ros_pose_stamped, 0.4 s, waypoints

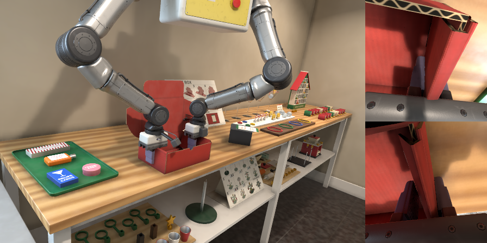R -9 -24 897, 0 -1 -100, 29 -96 1, 27. L -75 198 889, 0 1 -100, -29 96 1, 9. Base. Camera -892 542 1281, 84 -47 -26, -46 -88 11
right_pose: {position: {x: -0.0089, y: -0.0238, z: 0.8971}, orientation: {x: 0.989, y: 0.148, z: 0.000, w: 0.003}}
right_gripper: {position: 0.0271}
left_pose: {position: {x: -0.0746, y: 0.1975, z: 0.8889}, orientation: {x: 0.149, y: -0.989, z: -0.004, w: 0.001}}
left_gripper: {position: 0.0089}
base: {forward: 0.0000, left: 0.0000, turn_left: 0.000}

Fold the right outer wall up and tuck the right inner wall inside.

right_pose: {position: {x: -0.0060, y: -0.0330, z: 0.8973}, orientation: {x: 0.989, y: 0.145, z: -0.002, w: -0.021}}
right_gripper: {position: 0.0134}
left_pose: {position: {x: -0.0738, y: 0.1968, z: 0.8819}, orientation: {x: 0.148, y: -0.989, z: -0.003, w: 0.001}}
left_gripper: {position: 0.0000}
base: {forward: 0.0000, left: 0.0001, turn_left: 0.000}
